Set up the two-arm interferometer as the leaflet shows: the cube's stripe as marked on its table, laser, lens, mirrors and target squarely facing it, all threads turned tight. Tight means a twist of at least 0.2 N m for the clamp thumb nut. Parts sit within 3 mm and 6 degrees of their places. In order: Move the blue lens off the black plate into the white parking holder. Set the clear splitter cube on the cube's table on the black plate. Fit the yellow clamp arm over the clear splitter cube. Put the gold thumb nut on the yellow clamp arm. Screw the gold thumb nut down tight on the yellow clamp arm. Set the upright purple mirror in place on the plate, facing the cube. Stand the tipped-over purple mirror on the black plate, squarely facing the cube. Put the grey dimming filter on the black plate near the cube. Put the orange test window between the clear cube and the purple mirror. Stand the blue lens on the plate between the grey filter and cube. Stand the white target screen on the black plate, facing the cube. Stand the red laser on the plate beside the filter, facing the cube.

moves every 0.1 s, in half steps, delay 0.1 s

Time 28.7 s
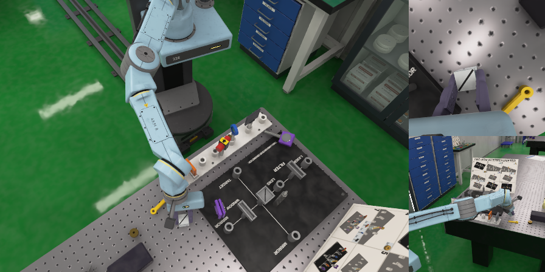C560 R487716299507587451401499485029e455654399

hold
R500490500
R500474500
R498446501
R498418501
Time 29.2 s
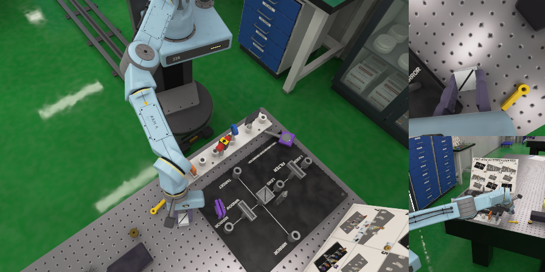C560 R487712299507586450401499485029e455653399

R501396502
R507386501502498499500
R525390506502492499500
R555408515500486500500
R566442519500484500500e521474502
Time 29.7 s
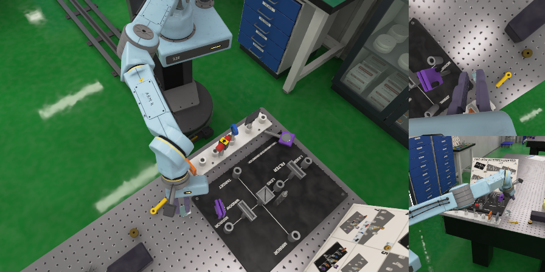C560 R490684300509587451402500481008e456638401

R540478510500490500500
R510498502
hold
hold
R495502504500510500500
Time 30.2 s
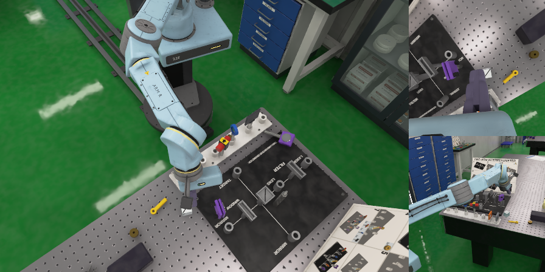C560 R498679302512587451403499475000e458635402

R487508510500522500500
R480524518500538500500
R476544524500550500540
R473566528500556500540
R472582530500556500540
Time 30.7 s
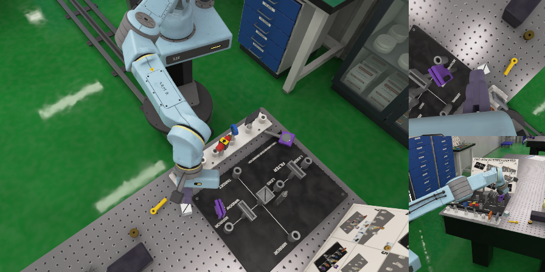C560 R493686307496586450400500507001e456630403

R475584527500554500540
R478578525500548500538e516520493
R482558519500536500500
R488538512500522500500
R496516506500510500500
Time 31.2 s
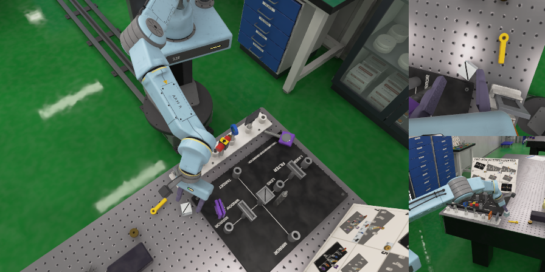C560 R487705313476586456412500547056e460633402

hold
R500500500
hold
R500502500
R501512497
R501526493
